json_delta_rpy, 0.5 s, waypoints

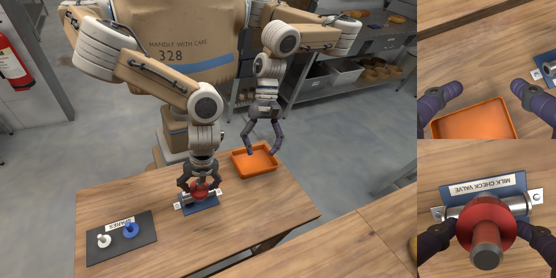R 444 -85 72, 0 0 -100, 23 97 0, 51, tips 0 -34 145, 0 33 146. L 440 106 169, 54 -20 -82, -34 -94 0, 47, tips 0 32 146, 0 -32 147. Base. Camera 721 -211 627, -60 30 -74, 38 92 7

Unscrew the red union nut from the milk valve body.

{"right": {"position": {"x": 0.2, "y": -0.8, "z": 1.0}, "rotation": {"roll": -0.4, "pitch": 0.1, "yaw": 67.2}, "grip": 0.29, "thumb": {"thumb_x": 0.0, "thumb_y": 26.1, "thumb_z": -7.0}, "index": {"index_x": 0.0, "index_y": -37.0, "index_z": -13.0}}, "left": {"position": {"x": -0.2, "y": 0.0, "z": 0.1}, "rotation": {"roll": 0.1, "pitch": 0.0, "yaw": 0.0}, "thumb": {"thumb_x": 0.0, "thumb_y": 0.2, "thumb_z": 0.0}, "index": {"index_x": 0.0, "index_y": 0.7, "index_z": 0.2}}, "base": {"forward": 0.0, "left": 0.1, "turn_left": 0.0}}
